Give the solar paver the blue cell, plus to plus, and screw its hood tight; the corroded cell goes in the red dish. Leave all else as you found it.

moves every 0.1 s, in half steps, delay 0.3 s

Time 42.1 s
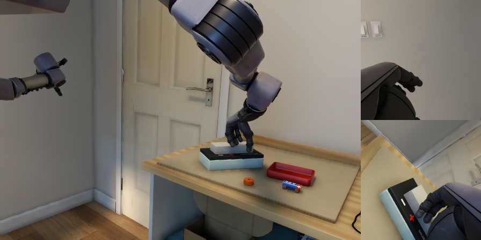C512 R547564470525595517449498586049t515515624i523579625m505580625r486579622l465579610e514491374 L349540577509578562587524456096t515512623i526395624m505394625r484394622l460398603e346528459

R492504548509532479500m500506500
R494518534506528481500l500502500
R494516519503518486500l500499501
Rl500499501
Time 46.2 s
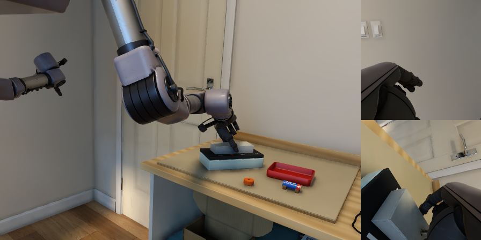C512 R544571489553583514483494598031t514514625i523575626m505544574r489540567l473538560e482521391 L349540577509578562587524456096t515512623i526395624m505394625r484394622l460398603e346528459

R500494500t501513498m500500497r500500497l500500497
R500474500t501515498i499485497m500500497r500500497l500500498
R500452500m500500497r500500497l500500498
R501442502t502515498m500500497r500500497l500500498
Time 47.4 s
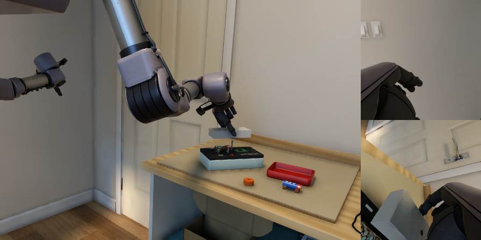C512 R542561498553583514483494598030t514514624i523573626m505544565r488541557l473538553e482522398 L349540576509578562587524457096t515512623i526395624m505394625r484394622l460398603e346528459

R487564544
R494546519
R500534504t502510499i499489498
R500518500t500503500i500497500
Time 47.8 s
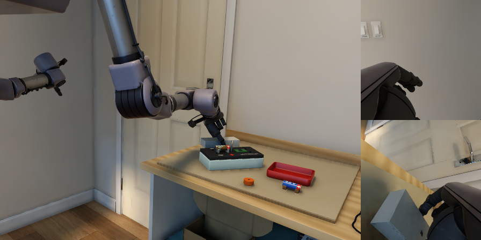C512 R537575516553584514483494598030t514514624i523573626m505545563r488542556l473539551e472525420 L349540577509578562587524457096t515512623i526395624m505394625r484394622l460398603e346528459

Rt499500500i500501500
R500500500t500499500
Ri500501500
Rt500499500
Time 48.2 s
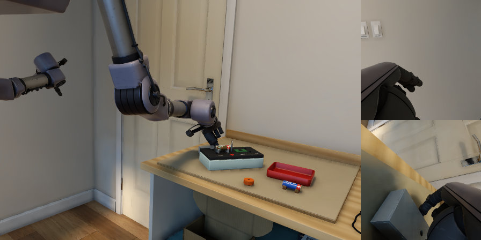C512 R536583518553583514483494598031t514513624i523573626m505545563r488543556l472540551e471524424 L349540577509578562587524456096t515512623i526395624m505394625r484394622l460398603e346528459

Rt500497500i500503500
Rt500493500i501509500m500499504r500498504l500499503
R502492499t501495500m500499506r500497506l500499504
R501472497t501499500m500500506r500497507l500499505
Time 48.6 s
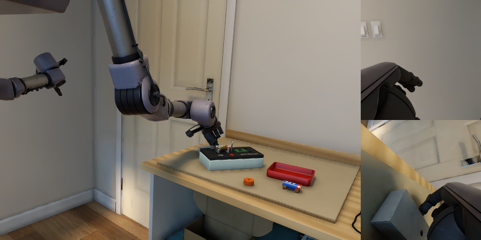C512 R536583518553583514483494598034t514512624i523575626m505545563r488543556l472540551e471524424 L349540577509578562587524456096t515512623i526395624m505394625r484394622l460398603e346528459

R499452492t501502500i500501500m500500506r500499506l500499505
R500444477501500502500t500503500m500500505r500500504l500499504
R498448462501502502500t500503500i500498500m500499505r500500503l500499503
R499456453503502501500
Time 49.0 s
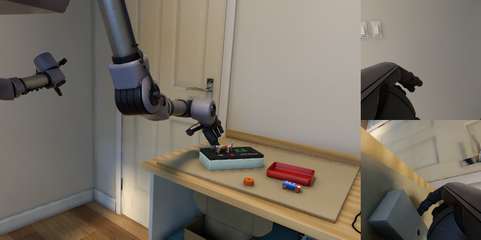C512 R536581518553583514483494598043t515506624i524583626m505544568r489540561l473539555e471525423 L349540577509578562587524456096t515512623i526395624m505394625r484394622l460398603e346528459

R499468451t500506500i499494500m500499500r500500499l500500499
R500474449503502501500t500501500i500498500m500500501r500500501l500500501
R501476446t500503500i500496500l500500501
R500480444501502502500t500502500i500497500m500500501r500500501
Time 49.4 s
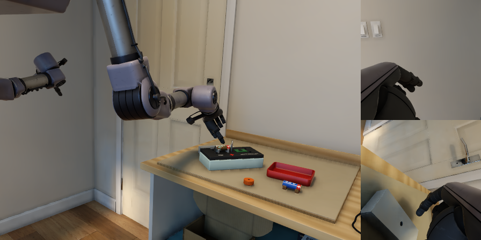C512 R536570511553584515484493598038t515510624i524582626m505544574r489540566l473537559e472526413 L349540577509578562587524456096t515512623i526395624m505394625r484394622l460398603e346528459

R500482444503502501500t500503500i499495500
R500486449t500504500
R499490453t500504500i500495500
R500492460501502502500t500504500
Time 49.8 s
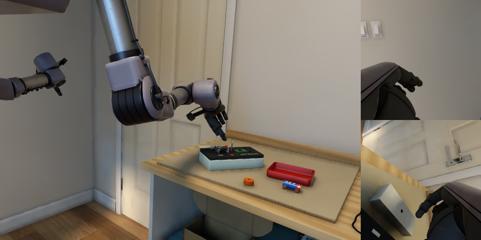C512 R536564500552584515486491599032t515513624i523578626m505543575r489540566l473537560e475525399 L349540577509578562587524456096t515512623i526395624m505394625r484394622l460398603e346528459

R499496470t500504500i500495500
R499502481t500504500
R500504489502500499500t500504500
R500502494t500501500i500498500
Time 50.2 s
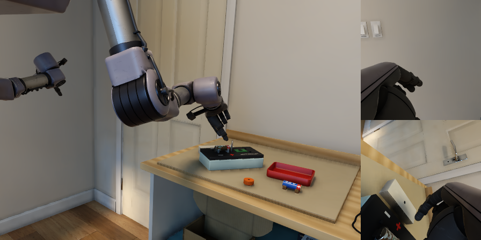C512 R535562489552584516487490599025t515518624i523572626m505543575r489540566l473537560e478521387 L349540577509578562587524456096t515512623i526395624m505394625r484394622l460398603e346528459

Rt500506499i499494498m500500498r500500499l500500499
Rt500502500i500501500m500500499r500500499l500501500
Ri500502500r500501500l500501500
R501506502t500500501i500503501m500500501r500500501l500500501
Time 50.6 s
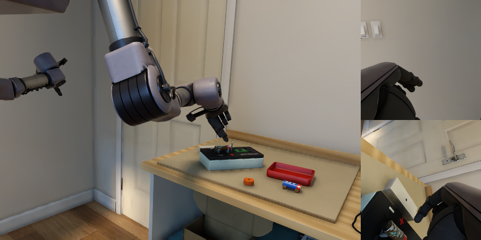C512 R535562486552584516487489599019t515522624i522569626m505543575r489540566l473537560e479520383 L349540577509578562587524456096t515512623i526395624m505394625r484394622l460398603e346528459

R500522500t500501500l500499500
R500536500t500503500i500497500
R500538500t500506500i500494500
R500532500
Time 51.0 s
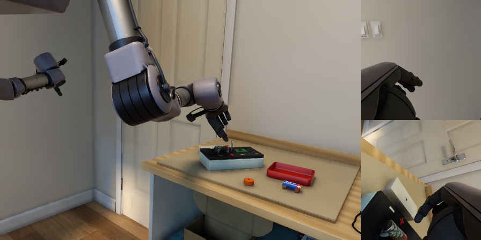C512 R535563486552584516487489599017t515524625i522569626m505543574r489540566l473538560e479520383 L349540577509578562587524456096t515512623i526395624m505394625r484394622l460398603e346528459

R500524500t500505500i500494500
R498518501t500505500i500494500
R498508501t500505500i500494500
R500504500t500500499
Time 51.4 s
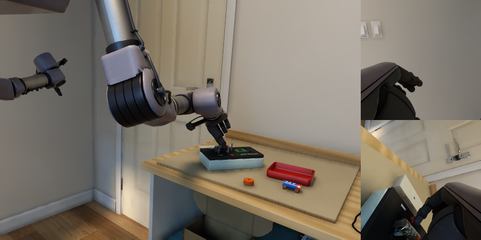C512 R535570486552584516487489599010t515529625i522564626m505543574r489540567l473537559e476522385 L349540577509578562587524456096t515512623i526395624m505394625r484394622l460398603e346528459

Rt501508497i499493497m500500499r500500499
Rt502516495i499485494m500500497r500500497l500500498
Rt503523492i498479490
Rm500500497r500500497l500500497
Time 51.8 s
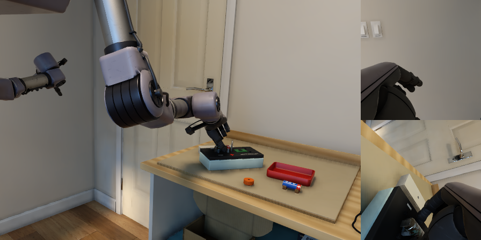C512 R535572487552584516487489599006t514531625i522559626m505543574r489540567l473537559e475522386 L349540577509578562587524456096t515512623i526395624m505394625r484394622l460398603e346528459

Rt504526490i498475488m500500497r500500497
Rt504527489i498474486m500500497r500500497l500500498
R500494500m500500497r500500497l500500498
R500486500m500500497r500500497l500500498
